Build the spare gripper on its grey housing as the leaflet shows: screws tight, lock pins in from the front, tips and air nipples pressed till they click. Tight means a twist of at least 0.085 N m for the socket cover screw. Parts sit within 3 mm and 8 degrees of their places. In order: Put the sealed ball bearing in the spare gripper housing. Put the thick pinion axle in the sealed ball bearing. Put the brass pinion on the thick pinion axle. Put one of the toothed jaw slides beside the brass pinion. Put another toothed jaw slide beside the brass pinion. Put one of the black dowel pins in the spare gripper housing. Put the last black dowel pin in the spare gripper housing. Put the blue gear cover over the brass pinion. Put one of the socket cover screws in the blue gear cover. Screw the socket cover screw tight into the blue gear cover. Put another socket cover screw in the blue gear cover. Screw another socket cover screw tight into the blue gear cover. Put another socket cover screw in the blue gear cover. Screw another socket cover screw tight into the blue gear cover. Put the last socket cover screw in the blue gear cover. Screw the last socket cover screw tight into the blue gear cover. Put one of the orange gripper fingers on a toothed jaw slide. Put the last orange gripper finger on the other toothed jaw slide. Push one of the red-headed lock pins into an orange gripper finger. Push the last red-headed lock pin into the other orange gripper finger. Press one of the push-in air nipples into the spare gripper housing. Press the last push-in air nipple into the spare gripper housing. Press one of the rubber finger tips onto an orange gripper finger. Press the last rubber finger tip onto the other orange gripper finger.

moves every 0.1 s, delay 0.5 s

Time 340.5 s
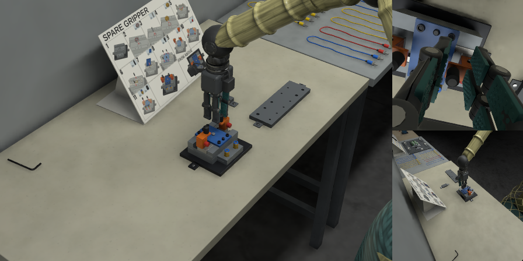C539 R518764595500600500561500579026e599637539

R510466473500500500540e518472481
R511468470500500499540e518472479
R509476476500500499531
R505484484
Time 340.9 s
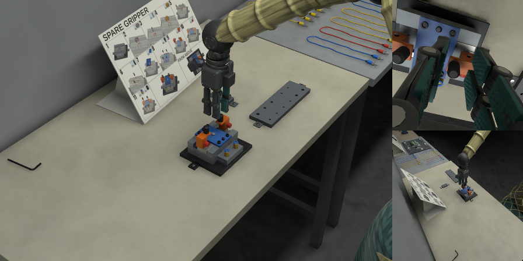C539 R518758594500600500561500579038e600635538

R503492491
R502496495
hold
hold
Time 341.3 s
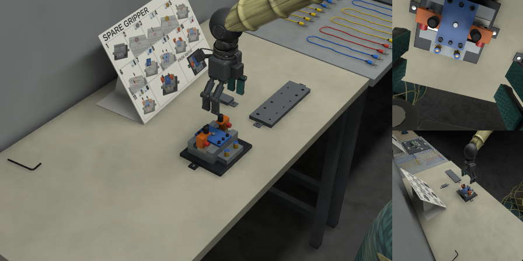C539 R523744583500600501561500579111e608623529

hold
R500499500
hold
hold
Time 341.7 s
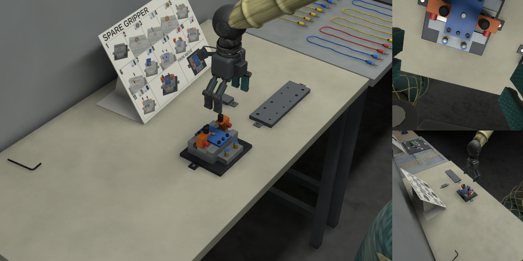C539 R524741579500600500561500579112e610619526

hold
hold
hold
hold
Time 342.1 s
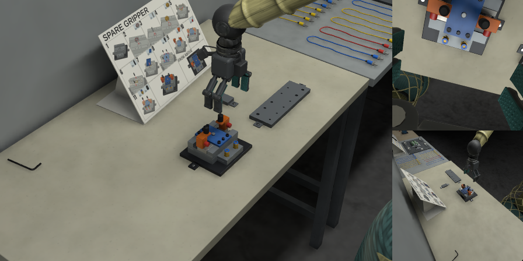C539 R524741579500600500561500579112e610619526

hold
hold
hold
hold
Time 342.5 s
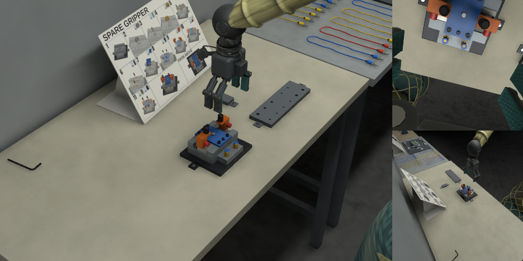C539 R524740579500600500561500579112e611619526

hold
hold
hold
hold
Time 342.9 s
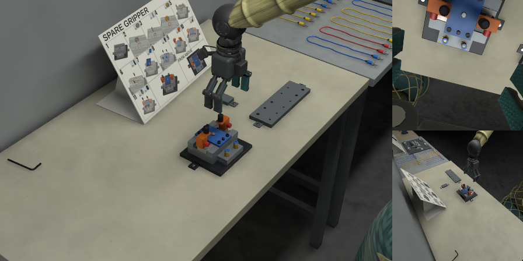C539 R524740579500600500561500579112e611619526

done
